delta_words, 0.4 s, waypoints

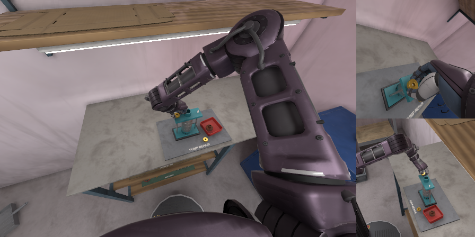R -6 434 367, 0 100 1, 64 0 77, 20, tips 13 23 104, 20 55 105, 6 55 105, -9 35 47, -18 35 43. Base. Head -7 52. Camera 1524, 0 78 62, 100 0 0

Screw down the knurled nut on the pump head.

R near 2 tipaway 0 close 1t500500500i500501500m500501500r501499501l501499500 B500500500 E502500
